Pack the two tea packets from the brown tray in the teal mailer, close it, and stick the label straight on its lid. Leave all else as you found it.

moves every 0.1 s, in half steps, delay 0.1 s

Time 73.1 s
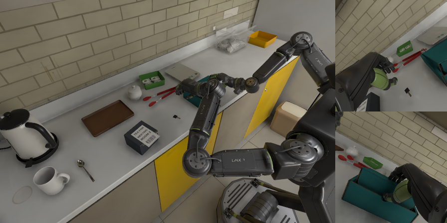C545 R557665466445578530447440560043t515518625i521574625m504576625r487578622l472572609e656602465 L516646429475591532558541429020t515471624i521435625m504436625r487435622l473433609e517638328

hold
hold
hold
L504498500
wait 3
Lt500501501i500498501m500501500
Lt500510502i499488503m500507496r500505497l500501499
Lt500524502i497474502m501520476r501518485l503513494
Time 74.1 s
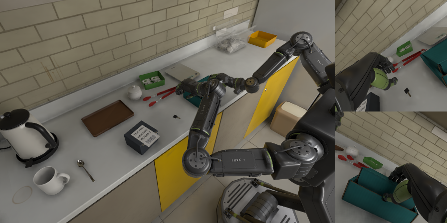C545 R557665466445578530447440560043t515517625i521574625m504576625r487578622l472572609e656602465 L517646429475591532558541429021t515471624i521435625m504436625r487435622l473433609e517638328

Lt500535499i495466498m502521459r502525465l506524480
Lt500531497i495472496m502511460r503519456l506526462
Lm501502477r501505466l503513462
Lt500508498r500499480l500502474
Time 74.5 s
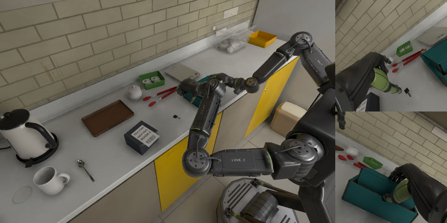C545 R557665466445578530447440560043t515517625i521574625m504576625r487578622l472572609e656602465 L517646429475591532558541429060t515504625i517400625m506458585r490461587l479458588e517638328

Lm500499495r500500494l500500490
Lr500500498l500500498
Lm500499498r500500498l500500498
R502498501498500499500t500501500m500499500 L496500491502498501500t500489501i499517501r500499498l500500497
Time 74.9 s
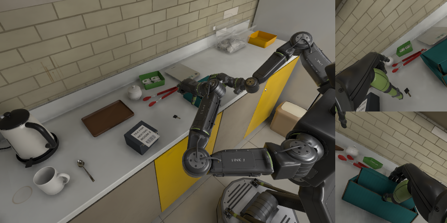C545 R557665466445578530447440560043t515517625i521574625m504576625r487578622l472572609e656602465 L517646429475591532558541429071t515512623i515394624m506456575r490461568l479461563e517638328

R501498503492502495500t500501500m500499500 L488504474502498504500
R501494503485504490500t500498500i500502500m500502500r500502500l500502500 L480506460504496505500t500486501i500514501
R501492503478504486500t500496500i500505500m500504500r500505500l500505500 L476508452504496505500t500488500i500513500
R502494501473502483500t500492499i500510500m500509499r500509500l500515500 L476508452504496505500t500488500i500513500
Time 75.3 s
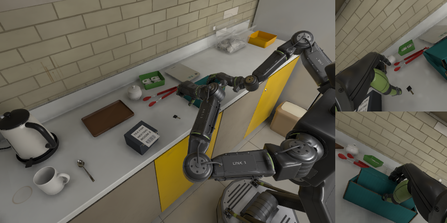C545 R557665466449582526446446564046t515515625i521575625m504578626r487579622l472572609e656600464 L514647424472590533558543431051t515500624i515411625m506456574r490460566l478461560e517639322

R504496500470502479500t500492499m500509499r500506500l501512500 L476508452504496505500t500488500i500511500
R508502495470502479500t500496500 L476508452506496506500t500489500i500512500
R508508491474500481500m499502500l500503500 L474508451507496504500t500490500i500505500
R508516491477500484500m499499500r500498500l500502500e498500499 L474508451505496503500t500491500i500506500
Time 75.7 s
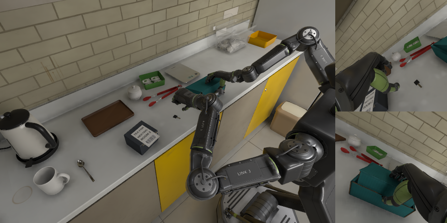C545 R558664465462592509441468574064t515507624i521584625m505588625r488588622l473586609e658595462 L508650414468588536558548434030t515485625i515426626m506456574r490460566l478461560e520640308

R507518493484500488500m499497501r500496500e497512505 L474508451504496505500t500500499i500504500
R506520494489500491500r500495500e496518510 L476508452504496505500t501492498i502514497m500500498r500500498l501499498
R507522497493500493500m500496500r500495500e493516507 L476510452504494505500t500497499i500504499m500501500r500500499l500499500
R504518500493500496500r500496500 L476508452506494506500t501487498i501510497m500500498r500500498l500499499
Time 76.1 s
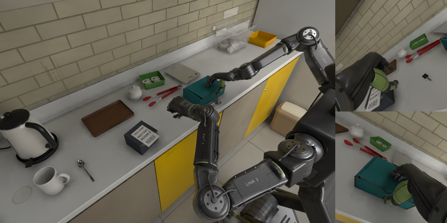C545 R559668463471596498438483577064t515508625i521585625m503589625r487587622l473588610e658596463 L501652404464585538559552438018t515479624i515434625m506456574r490460566l479461559e524638295

Rm500496500 L476510452506496506500t500500501i499493501m500500501r500500501l500500501
R506500499m500497500 L476510452504496505500t500496500i500502500m500499500r500499500l501500500
R504482498m500497500r500497500 L476508452504496505500t499504501i499492502m500500501r500500501l500501501
R503462507 L476508452506494506500m500500501
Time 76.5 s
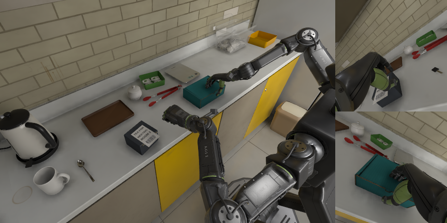C545 R559669463472596496438485577063t515508625i521585625m504586625r488586622l473588609e658597463 L495654393459582540559557442011t515472624i516436624m506456574r490460565l479461559e531635283

R503448521497502498500r500501500 L477508450506494506500
R505456545492500497500t500504500i500495500m500495500r500495500l500496500 L480508450506494506500
R506472574486500496500 L481508448506496506500
R506486596483500494500t500504500i500495500m500495500l500497500 L481510451506496506500e537486464
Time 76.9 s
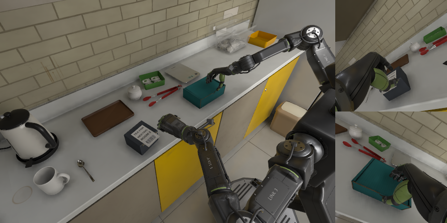C545 R559661468474596493438489578060t515509625i521584625m504583625r488583622l473586610e661594463 L489656383454579541559561447015t515474624i515432625m506456575r490460566l478461560e539630274

R505488602483500494500t500504500i500495500m500495500r500495500l500497500 L482510449506494506500e535494470
R505490595483500494500t500504500i500495500m500495500r500495500l500497500 L483516456506494506500
R506490581487500494500t500504500i500495500m500495500r500495500l500497500 L486530470504496505500
R505492564490498496500t500504500i500495500m500495500r500495500l500497500 L489538484
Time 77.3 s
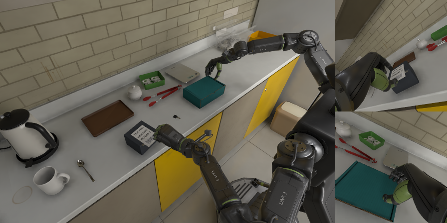C545 R560659488478596480438502578048t515514625i521577625m504576625r488576622l473581610e662602467 L485659373450575543558566452015t515474624i515432625m506456575r490460566l478461560e546628267

R503494544493498496500t500505500i500495500m500495500r500495500l500497500 L493538496
R503496525497500498500t500505500i500496500m500495500r500495500l500497500 L498528503
Rt500505500i500495500m500495500r500495500l500497500 L501510503500498500500
R504496500t500505500i500496500m500495500r500495500l500497500
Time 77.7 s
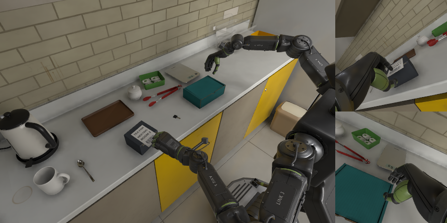C545 R560658498481595474438509578036t515519625i521571625m504570625r488569622l473578610e659608469 L483668371449574543557567453015t515474624i515432625m506456575r490460566l478461560e545629268

Rt500505500i500496500m500495500r500495500l500497500
Rt500506500i500495500m500495500r500495500l500497500
Rt500506500m500495500r500495500l500496500
Rt500506500i500495500m500495500r500495500l500496500
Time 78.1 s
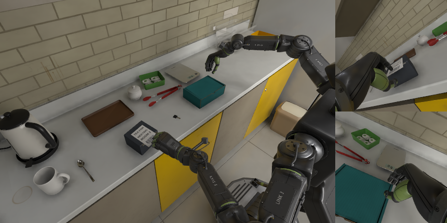C545 R561657498481595474438509578024t515525625i521565625m504564625r488563622l473574610e659608469 L483668371448574543558567453015t515474624i515432625m506456575r490460566l478461560e545630268

Rt499506500i500495500m500495500r500495500l500496500 L503498499
Rt499506500i500495500m500495500r500495500l500495500
Rt500506500i500495500m500495500r500495500l500495500
Rt500506500i500495500m500495500r500495500l500494500
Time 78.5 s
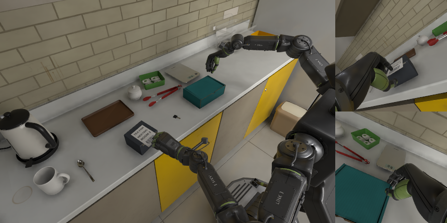C545 R561658498481595474438509578011t515532625i521559625m504557625r488557622l472569610e659608469 L483668371448574543558567453015t515474624i515432625m506456575r490460566l478461560e545630268

Rt500506500i500495500m500495500r500495500l500494500
Rt500506500i500495500m500496500r500497500l500494500 L497498505
Rt500503499i500498500m500499500l500491500 L487502513
Rt501512496i499494498m500496499l500492500 L478504520499500502500
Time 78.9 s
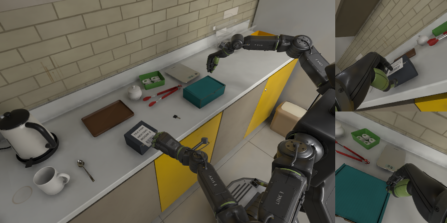C545 R561658498481595474438508578000t515540625i521553626m504551625r488551622l472561610e659608469 L482668371448574543558567453015t515474624i515432625m506456575r490460566l478461560e544630268

Rt502521491i499489495m501494497 L475500522
Rt503523490i499487495m501493497 L477498521
Rt502513495i499492497m500497498 L481496519
Rt501503499i499496499m500499500 L487496513t500496500i500505500
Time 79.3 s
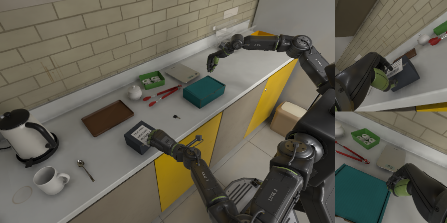C545 R560658498481595474438509578000t515545623i522552625m504549625r488551622l472553610e659608469 L477669376448574542558567453015t515474624i515432625m506456575r490460566l478461560e540632273

Rt500500499i499498499m499500500 L498494503
Rm500500499 L504492498i500505500
Rt500502499m500499499 L508492495t500497500i500505500
L508492495t500497500i500505500
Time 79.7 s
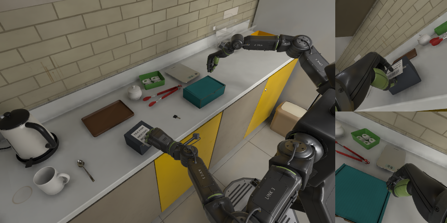C545 R561658498481595474438508578000t515543623i521553626m504550625r488551622l472553610e659607469 L475668377448574542558567453010t515471624i515436625m506456575r490460566l478461560e538632274

L507494497i501506500
L507494497t500497501i501506500
L507492497t500497500i501506500
L508492495t500496500i501506500
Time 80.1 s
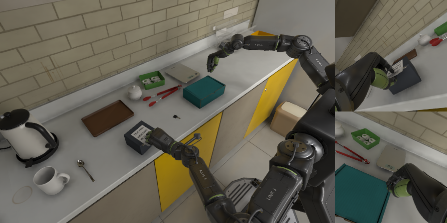C545 R561658498481595474438508578000t515543623i521553626m504550625r488551622l472553610e659607469 L476668377448574542557567453003t515468624i516443626m506456575r490460566l478461560e539632273

L508492495t500495500i501505500
L507494497i500501499
Lt500498499i500506498m500500499
Lt500497499i500507498m500500497r500500498l501499498
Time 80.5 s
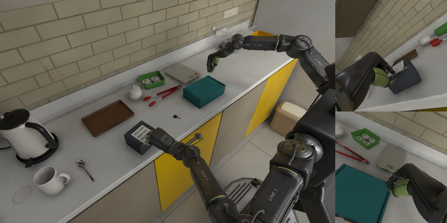C545 R561658498481595474438509578000t515543623i521553626m504550625r488551622l472553610e659607469 L477666376448574542557567453000t515464625i517446626m506456575r490460566l478461560e540631272

Li501508498r500500497
Ri500497499 Lm500500497l501500497
Lt501496498i501506498m500500497r500500497l500500498
Lm500500497r500499498l500500498
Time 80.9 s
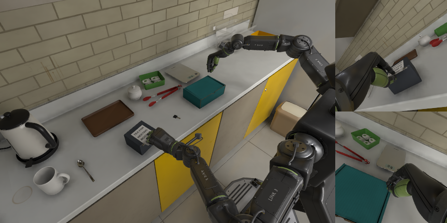C545 R561658498481595474438508578000t515543623i521553626m504550625r488551622l472553610e659607469 L477666376448574542557567453000t515464625i516448626m506456571r490460563l479461557e540631272

L502492501r500499498l500499498
L501480503
L497468505
L495456508
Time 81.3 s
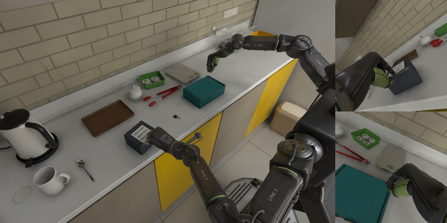C545 R560658498481595474438509578000t515543623i521552625m504550625r488551622l472553610e659607469 L476665376448574542557567453000t515463623i517449625m506456569r490459561l479460555e540631273

L492448509
L491442511
L492432509t500498500i501502499
L497424505500500500500
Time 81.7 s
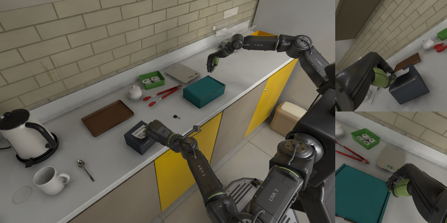C545 R561658498481595474438508578000t515543623i521552625m504550625r488551622l472553610e659607469 L474655378448574542557567453000t516462623i517450625m506456569r490459561l479460555e539631274

L509424515500502500500t500497500
L531440538
L551460562500504500500
Rt501503500 L563482577500506500500
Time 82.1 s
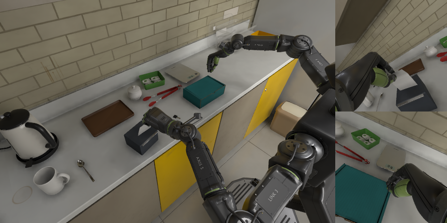C545 R561657498481595475438508578000t515543623i521552625m504550625r488551622l472553610e659607469 L476641382448574543557567453000t516462624i518450625m506456569r490459561l479460555e536632277

L568496584500506500500
L569500586
L569500586502504501500e455516583
L569498583502506501500e463514590
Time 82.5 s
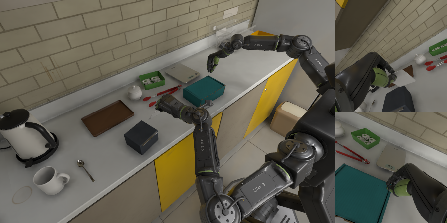C545 R561658498481595474438509578000t515543624i521553626m504550625r488551622l472553610e659608469 L489639400450575544556567450000t516462624i518449625m506456569r490459561l479460555e527637291

Rt500503499 L569498583499506502500e466518597
L569502583498506499500e472518602
L569500586500506500500e478514604
L569500586500506500500e487512612
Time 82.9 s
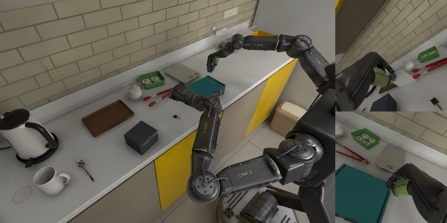C545 R561658498481595474438508578000t515543624i521553626m504550625r488551622l472553610e659607469 L503640418452575546553567448000t516462624i518449625m506456569r490459561l479460555e519640311

L568500584502506501500e495510610
L568500584502506501500e501508604
L569500583500506500500
L570500584500506500500
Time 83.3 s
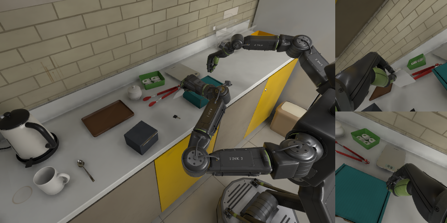C545 R561658498481595474438509578000t515543624i521553626m504550625r488551622l472553610e659607469 L518640437454574549551567446000t516462624i518449625m506456569r490459561l479460555e518642334

L569500586500506500500
Rt500502499 L566498583500506500500e528494595
L569500583502506501500
L569500583502506501500
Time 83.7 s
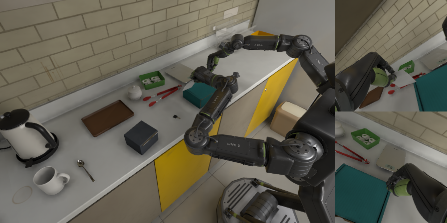C545 R561658498481595474438509578000t515543624i521553626m504550625r488551622l472553610e659607469 L532641455456575550549566443000t516462624i518449625m506456569r490459561l479460555e522642356

L563502577
L553506566500504500500e540498565
L541516551500504500500e533504546
L525528532e523512528
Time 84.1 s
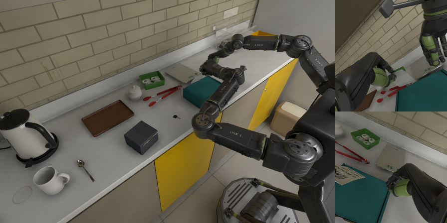C545 R561658499481595474438508578000t515543624i521553626m504550625r488551622l472553610e659607468 L546642472458575552547567442000t516462624i518449625m506456569r490459561l479460555e531642373

L518538516e513522513
L517538499e507522504
L519534484t500498499i500505499
L521534473
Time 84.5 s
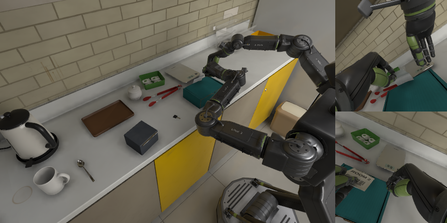C545 R561658499481595474438509578000t515543624i521553626m504550625r488551622l472553610e659607469 L551649477458574552546567441000t516462624i518449625m506456569r490459561l479460555e535645377

L520530472
L518530476t500497499
L513522482t500495499
L506512490
